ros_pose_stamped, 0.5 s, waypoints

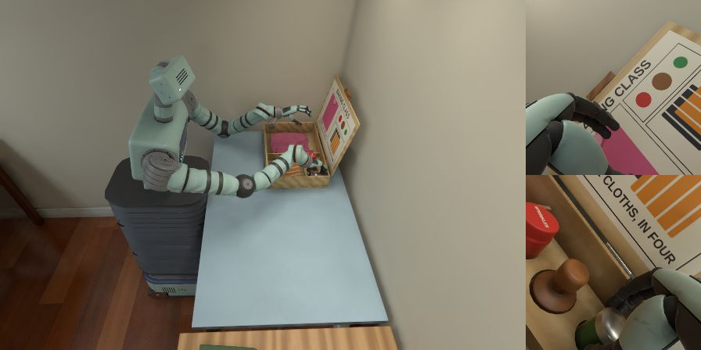R 702 42 53, 14 3 -99, 96 22 15, 43, tips 13 12 104, 18 67 105, 3 68 106. L 650 225 240, 81 -4 -59, -59 2 -81, 52, tips 12 -7 104, 18 -72 105, 4 -72 105. Base. Camera 410 -979 1042, 3 72 -70, 100 -2 2
right_pose: {position: {x: 0.7020, y: 0.0419, z: 0.0532}, orientation: {x: 0.621, y: 0.780, z: 0.058, w: 0.045}}
right_gripper: {position: 0.0430}
right_thumb: {thumb_x: 0.0126, thumb_y: 0.0117, thumb_z: 0.1043}
right_index: {index_x: 0.0178, index_y: 0.0671, index_z: 0.1055}
right_middle: {middle_x: 0.0029, middle_y: 0.0675, middle_z: 0.1056}
left_pose: {position: {x: 0.6500, y: 0.2250, z: 0.2396}, orientation: {x: -0.616, y: 0.643, z: -0.330, w: 0.312}}
left_gripper: {position: 0.0522}
left_thumb: {thumb_x: 0.0121, thumb_y: -0.0069, thumb_z: 0.1043}
left_index: {index_x: 0.0177, index_y: -0.0716, index_z: 0.1052}
left_middle: {middle_x: 0.0036, middle_y: -0.0717, middle_z: 0.1046}
base: {forward: 0.0000, left: 0.0000, turn_left: 0.000}

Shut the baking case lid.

right_pose: {position: {x: 0.6950, y: 0.0351, z: 0.1243}, orientation: {x: 0.600, y: 0.795, z: 0.071, w: 0.047}}
right_gripper: {position: 0.0435}
right_thumb: {thumb_x: 0.0123, thumb_y: 0.0108, thumb_z: 0.1042}
right_index: {index_x: 0.0178, index_y: 0.0673, index_z: 0.1055}
right_middle: {middle_x: 0.0030, middle_y: 0.0678, middle_z: 0.1055}
left_pose: {position: {x: 0.6500, y: 0.2249, z: 0.2396}, orientation: {x: -0.616, y: 0.643, z: -0.330, w: 0.312}}
left_thumb: {thumb_x: 0.0122, thumb_y: -0.0073, thumb_z: 0.1043}
left_index: {index_x: 0.0177, index_y: -0.0713, index_z: 0.1052}
left_middle: {middle_x: 0.0036, middle_y: -0.0711, middle_z: 0.1047}
base: {forward: 0.0001, left: 0.0000, turn_left: 0.000}
